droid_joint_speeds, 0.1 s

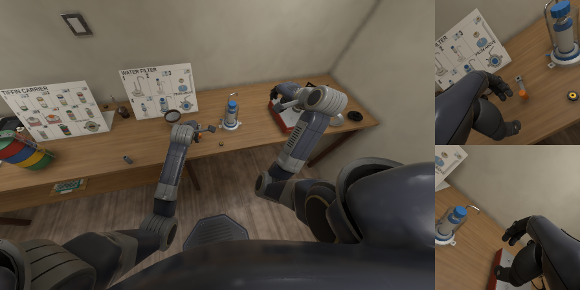R joints 10 28 21 117 14 -91 -29, 504 -348 333, 33 -11 -94, 95 3 32, 44, tips 15 17 124, 24 76 126, 7 77 126, -10 40 66, -21 39 60. L joints -34 21 8 89 -15 -68 26, 540 -1 160, 10 -12 -99, -99 3 -11, 44, tips 15 -18 125, 24 -76 126, 6 -76 125, -10 -40 66, -21 -39 60. Torso joints 677. Base. Camera 101 -15 745, 52 -11 -84, -21 -98 0

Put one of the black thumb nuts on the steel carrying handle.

[0.00, 0.00, 0.00, 0.00, 0.00, 0.00, 0.00, 0.54, 0.000, 0.000, 0.000, 0.000, 0.000, 0.000, 0.000, 0.000, 0.000, 0.000, 0.000, 0.000, 0.000, 0.000, 0.000, -0.23, 0.31, -0.08, -0.73, -0.10, 0.28, 0.45, 0.55, 0.000, 0.000, 0.000, 0.000, 0.000, 0.000, 0.000, 0.000, 0.000, 0.000, 0.000, 0.000, 0.000, 0.000, 0.000, 0.000, 0.000, 0.000, 0.00]
